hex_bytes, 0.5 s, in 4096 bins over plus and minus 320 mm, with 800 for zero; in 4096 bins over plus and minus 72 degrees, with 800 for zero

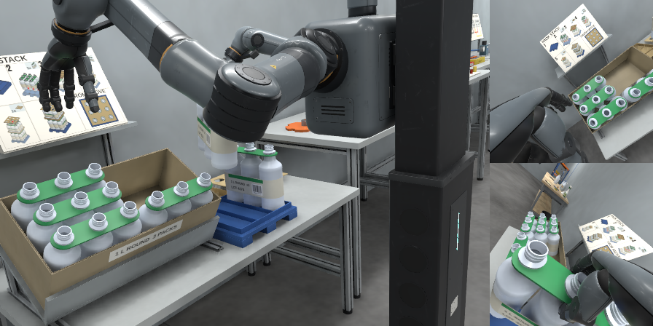R -114 198 1455, -15 99 4, -94 -13 -32, 38, tips 16 18 123, 26 74 124, 6 71 124, -15 77 120. L -335 106 868, 0 100 0, 75 0 -66, 96, tips 17 13 122, 29 -106 123, 6 -107 125, -18 -107 121. Base. Camera 669, -2 28 96, 100 9 0

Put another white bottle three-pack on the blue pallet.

77E67EB0482A85456EC18800800800800800800800800800800800800800800800800800800000800800800800800800800800800800800800800800800
